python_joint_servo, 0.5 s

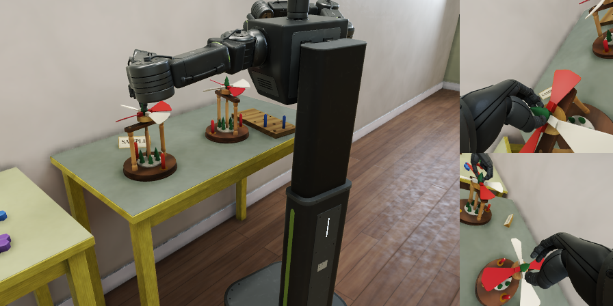R joints 101 43 -89 128 75 -66 49, 429 -33 1202, 0 0 -100, 75 66 0, 25, tips 13 20 104, 20 58 105, 5 59 105, -9 33 55, -18 33 49. L joints 101 111 -108 134 68 -50 19, 370 395 1098, 5 3 -100, -99 16 -4, 12, tips 12 -26 104, 20 -50 105, 6 -52 105, -9 -36 47, -18 -35 43. Torso joints 855. Base. Camera -841 836 1521, 75 -50 -44, -55 -83 0
right.servo_j([1.769, 0.742, -1.551, 2.228, 1.304, -1.146, 0.862])
right.gripper.move(0.025)
right.move_thumb(0.013, 0.020, 0.104)
right.move_index(0.020, 0.058, 0.105)
right.move_middle(0.005, 0.059, 0.105)
right.move_ring(-0.009, 0.033, 0.055)
right.move_little(-0.018, 0.033, 0.049)
left.servo_j([1.760, 1.941, -1.881, 2.338, 1.180, -0.870, 0.333])
left.gripper.move(0.012)
left.move_thumb(0.012, -0.026, 0.104)
left.move_index(0.020, -0.050, 0.105)
left.move_middle(0.006, -0.052, 0.105)
left.move_ring(-0.009, -0.036, 0.047)
left.move_little(-0.018, -0.035, 0.043)
torso.move(0.855)
base.move(0.000, 0.000, 0.000)

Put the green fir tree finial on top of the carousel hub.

right.servo_j([1.769, 0.743, -1.551, 2.230, 1.303, -1.147, 0.864])
right.gripper.move(0.026)
right.move_thumb(0.012, 0.020, 0.104)
right.move_little(-0.017, 0.033, 0.050)
left.servo_j([1.758, 1.943, -1.884, 2.338, 1.177, -0.868, 0.335])
left.gripper.move(0.028)
left.move_thumb(0.012, -0.018, 0.104)
left.move_index(0.020, -0.060, 0.105)
left.move_middle(0.006, -0.060, 0.105)
left.move_ring(-0.009, -0.035, 0.048)
left.move_little(-0.018, -0.035, 0.044)
